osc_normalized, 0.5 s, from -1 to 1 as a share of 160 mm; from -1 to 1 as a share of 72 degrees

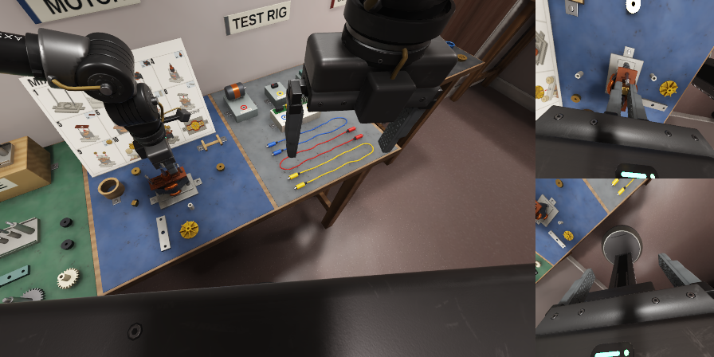R 298 -108 404, 0 0 -100, 0 -100 0, 110. L 486 231 116, 0 0 -100, -92 -40 0, 11. Base. Camera 119 -5 622, 52 -4 -85, -7 -100 0

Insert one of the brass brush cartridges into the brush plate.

[0.000, 0.000, 0.000, 0.000, 0.000, 0.000, -1.00, -0.005, 0.001, -0.065, 0.000, 0.000, 0.000, 0.85, 0.000, 0.000, 0.000]
